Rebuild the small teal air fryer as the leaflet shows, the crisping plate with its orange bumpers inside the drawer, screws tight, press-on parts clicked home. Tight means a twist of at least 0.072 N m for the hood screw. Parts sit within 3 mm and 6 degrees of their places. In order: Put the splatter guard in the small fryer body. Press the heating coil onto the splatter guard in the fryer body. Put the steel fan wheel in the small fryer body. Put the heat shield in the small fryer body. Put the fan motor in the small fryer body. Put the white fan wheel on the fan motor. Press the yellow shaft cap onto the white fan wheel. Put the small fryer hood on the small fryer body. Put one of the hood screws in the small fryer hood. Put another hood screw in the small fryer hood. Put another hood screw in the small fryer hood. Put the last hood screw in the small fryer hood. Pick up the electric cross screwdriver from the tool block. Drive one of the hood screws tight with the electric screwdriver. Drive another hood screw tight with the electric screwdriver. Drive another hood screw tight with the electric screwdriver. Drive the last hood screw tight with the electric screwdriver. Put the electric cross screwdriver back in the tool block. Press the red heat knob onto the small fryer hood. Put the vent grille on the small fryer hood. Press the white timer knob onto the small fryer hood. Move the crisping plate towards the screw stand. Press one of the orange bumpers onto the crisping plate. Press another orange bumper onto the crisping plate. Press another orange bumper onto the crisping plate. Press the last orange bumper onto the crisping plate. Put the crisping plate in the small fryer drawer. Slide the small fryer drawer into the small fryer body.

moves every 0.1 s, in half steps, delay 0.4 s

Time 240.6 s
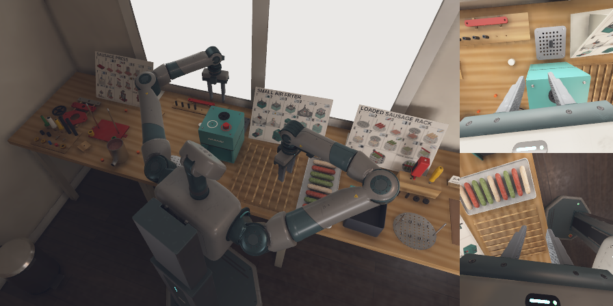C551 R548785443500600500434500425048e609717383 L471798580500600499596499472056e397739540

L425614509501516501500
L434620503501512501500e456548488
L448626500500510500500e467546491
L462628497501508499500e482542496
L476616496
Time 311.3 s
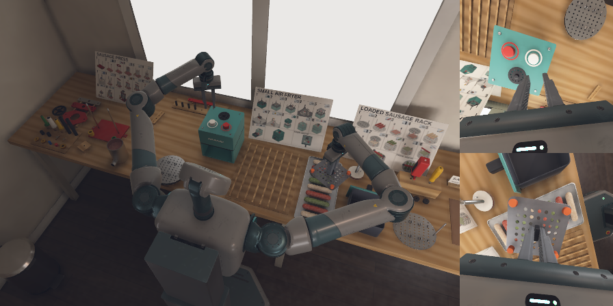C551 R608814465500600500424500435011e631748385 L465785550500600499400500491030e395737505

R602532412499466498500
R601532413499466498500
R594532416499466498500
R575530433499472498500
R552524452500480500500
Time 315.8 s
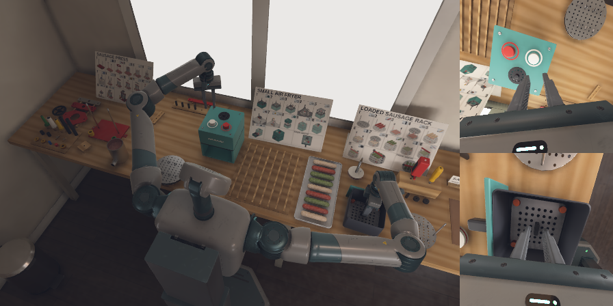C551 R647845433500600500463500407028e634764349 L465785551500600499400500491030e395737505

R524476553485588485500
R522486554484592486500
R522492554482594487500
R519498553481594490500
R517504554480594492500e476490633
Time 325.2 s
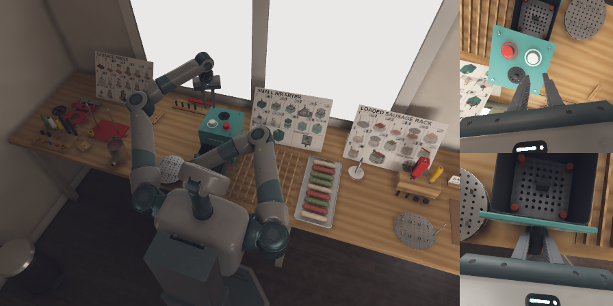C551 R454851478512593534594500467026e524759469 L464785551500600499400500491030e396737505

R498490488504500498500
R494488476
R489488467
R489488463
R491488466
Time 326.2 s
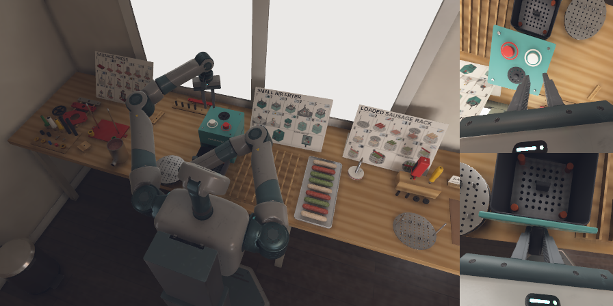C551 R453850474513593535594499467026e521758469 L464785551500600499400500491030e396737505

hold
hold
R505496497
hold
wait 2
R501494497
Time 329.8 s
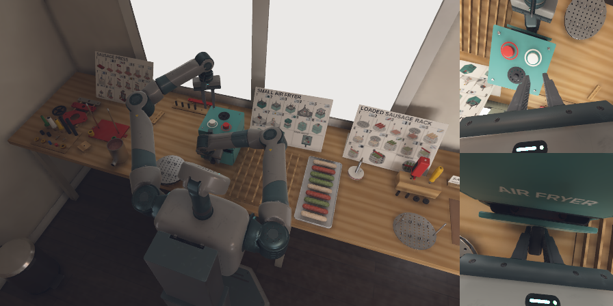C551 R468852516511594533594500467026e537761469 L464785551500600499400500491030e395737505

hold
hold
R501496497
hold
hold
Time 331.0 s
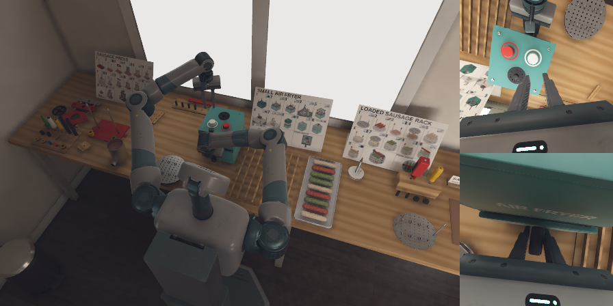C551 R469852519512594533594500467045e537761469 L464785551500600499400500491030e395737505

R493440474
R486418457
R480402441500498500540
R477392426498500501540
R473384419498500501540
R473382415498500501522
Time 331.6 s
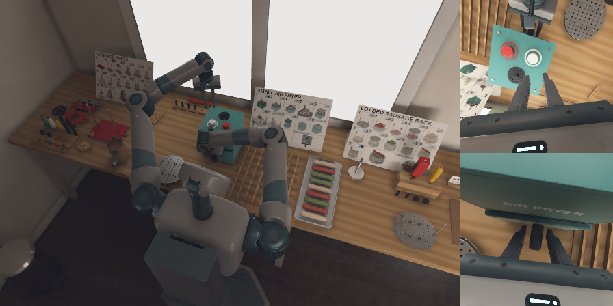C551 R468847517511594533594501467048e537758469 L464785551500600499400500491030e395737505

R475386418499500498500
R479402430
R485426447
R492456468
hold
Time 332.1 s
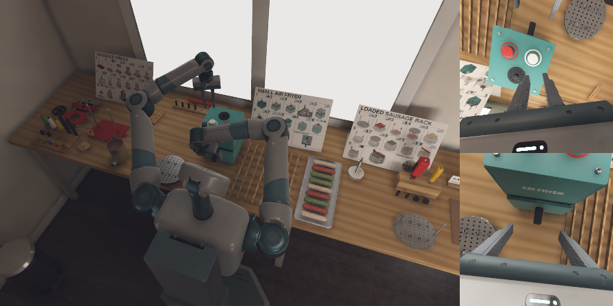C551 R463826504510594533595501467110e538743467 L464785551500600499400500491030e395737505

hold
hold
hold
R505522513500500500460 L470494495500500500540
R513548534500500500460 L438492494500500500540
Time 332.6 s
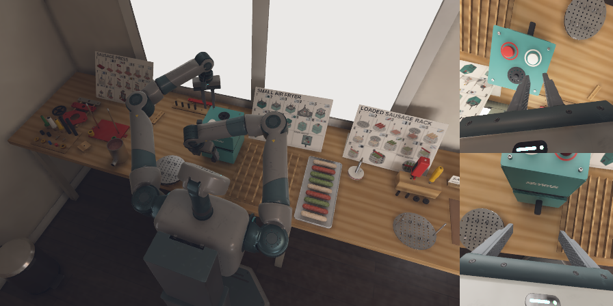C551 R460812494511594533594500467110e536733464 L464785551500600499400500491030e396737505

R522578554500500500460 L401490493500500500540
R527594567502500499486 L380488491500500500539
R530602574 L368486491e399506468
R530604574 L366486490e402506464
R528598566 L365486488e405496458
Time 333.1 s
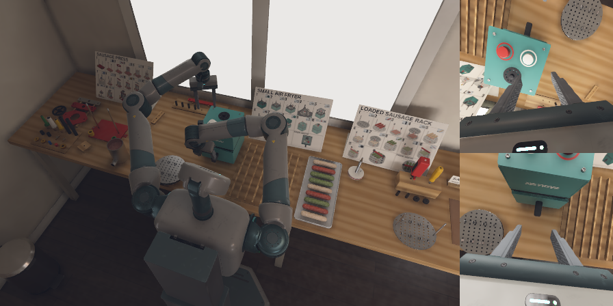C551 R461817497511594532594500467058e536736465 L459784550500600499400500491070e392737504

R525592555 L365486488e409492453
R518580542 L363486489e413496451
R513570529 L367486489
R509554520 L386488490
R506540511 L410490493
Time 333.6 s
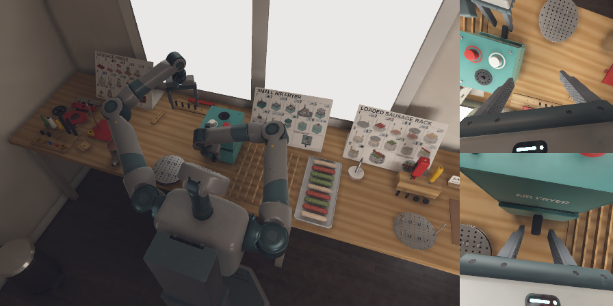C551 R467838512512594532594500467056e538750468 L431782549501600500400501491109e371739497

R503524505 L445492495
R503510501
hold
R501498497500500500460
R501498497500500500460
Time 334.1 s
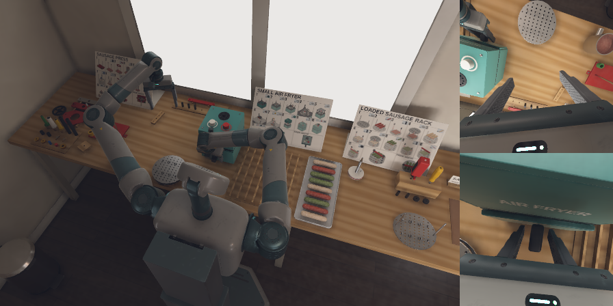C551 R469851518512594533594500467056e537760469 L407780548501600499400501491109e354739488

R501498497500500500465 L500498496
hold
hold
hold
R500498500
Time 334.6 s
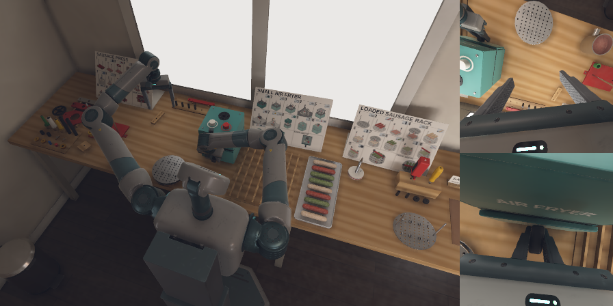C551 R469852518511594533594500467025e537761469 L405780548500600499400500491109e353740487

R498498501
hold
hold
hold
R497496499
R496494497
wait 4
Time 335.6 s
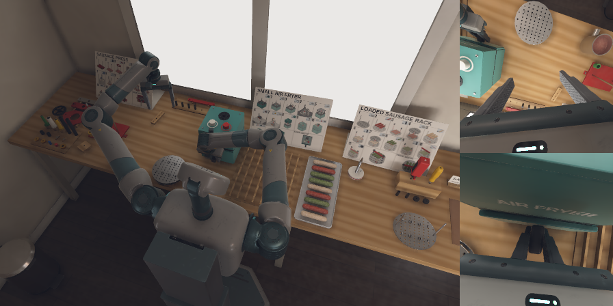C551 R469852518511594533594500467026e537761469 L405780548500600499400500491109e353740486

R501496497
R501498497502500499522
hold
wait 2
R503496496
R498474488
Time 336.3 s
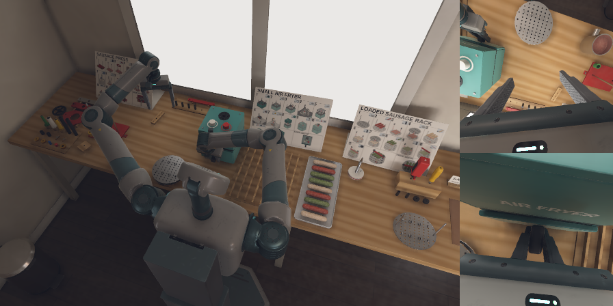C551 R468852519511594532594500467026e536761469 L404780548500600499400500491109e353740486

R493450474
R486424457
R482406441500500500540
R479394430500500500540
R477386422500500500540
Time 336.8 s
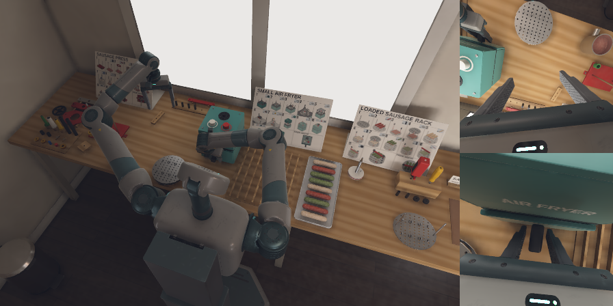C551 R468850518512594533594500467048e536761469 L404780548500600499400500491109e353740486

R474382417500500500526
R472382417
R477396426
R482418440
R489448463
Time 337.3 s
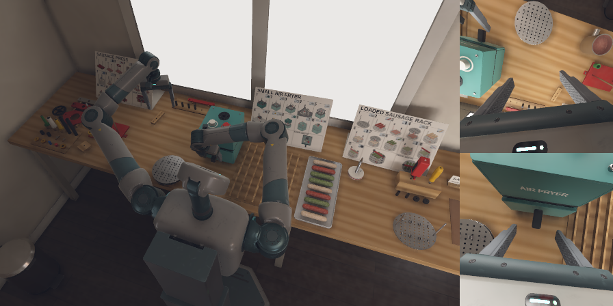C551 R464830505511593534594500467107e537748467 L404780548500600499400500491109e353740486

R496474480
hold
hold
hold
hold
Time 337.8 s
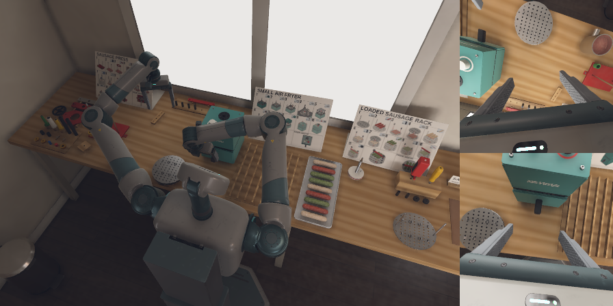C551 R459813493511593534594500467110e535734464 L404780548500600499400500491109e353740486

hold
hold
hold
hold
hold
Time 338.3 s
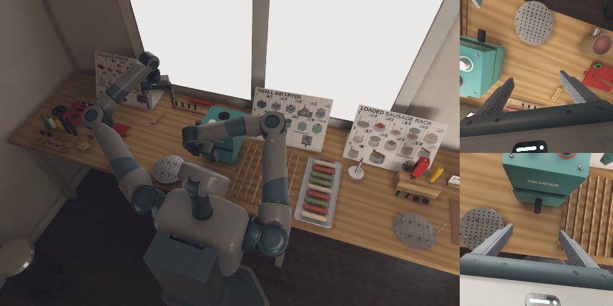C551 R459812493512594533594500467110e535733464 L404780548500600499400500491109e353740486

hold
hold
hold
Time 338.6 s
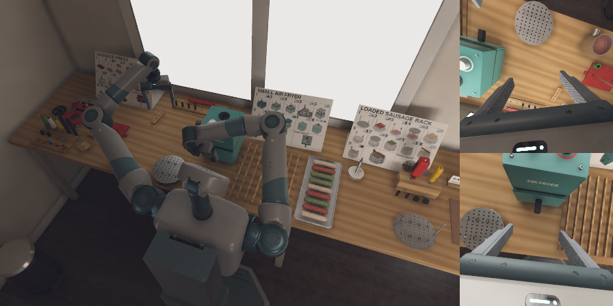C551 R459812493512594533594500467110e535733464 L404780548500600499400500491109e353740486

hold
hold
hold
R501498497
done
